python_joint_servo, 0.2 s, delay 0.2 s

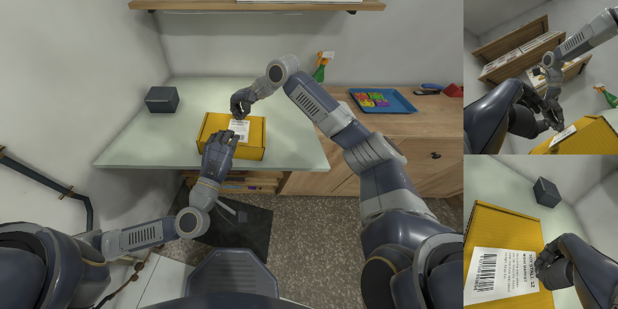R joints 21 76 -63 72 73 -72 -10, 592 -19 93, 1 1 -100, 59 81 1, 0, tips 15 47 120, 20 56 123, 4 55 123, -12 60 121, -28 62 109. L joints 64 34 -129 126 103 55 -93, 422 2 143, 89 -30 -34, -31 14 -94, 16, tips 15 -31 125, 21 -63 126, 4 -63 126, -12 -63 122, -27 -65 109. Torso joints 504. Base. Camera 107 2 507, 60 1 -80, 2 -100 0
right.servo_j([0.359, 1.323, -1.107, 1.250, 1.279, -1.264, -0.173])
right.gripper.move(0.000)
right.move_thumb(0.015, 0.047, 0.120)
right.move_index(0.020, 0.056, 0.123)
right.move_middle(0.004, 0.055, 0.123)
right.move_ring(-0.012, 0.060, 0.121)
right.move_little(-0.028, 0.062, 0.109)
left.servo_j([1.112, 0.601, -2.257, 2.190, 1.798, 0.965, -1.624])
left.gripper.move(0.016)
left.move_thumb(0.015, -0.031, 0.125)
left.move_index(0.021, -0.063, 0.126)
left.move_middle(0.004, -0.063, 0.126)
left.move_ring(-0.012, -0.063, 0.122)
left.move_little(-0.027, -0.065, 0.109)
torso.move(0.504)
base.move(0.000, 0.000, 0.000)

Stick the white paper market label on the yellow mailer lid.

right.servo_j([0.373, 1.333, -1.117, 1.322, 1.211, -1.281, -0.007])
right.gripper.move(0.010)
right.move_thumb(0.015, 0.034, 0.125)
right.move_index(0.021, 0.060, 0.126)
right.move_middle(0.004, 0.059, 0.125)
left.servo_j([1.283, 0.864, -2.286, 2.262, 1.813, 0.864, -1.378])
left.gripper.move(0.062)
left.move_thumb(0.015, -0.008, 0.125)
left.move_index(0.021, -0.085, 0.126)
left.move_middle(0.004, -0.085, 0.125)
left.move_ring(-0.012, -0.085, 0.122)
left.move_little(-0.028, -0.086, 0.110)
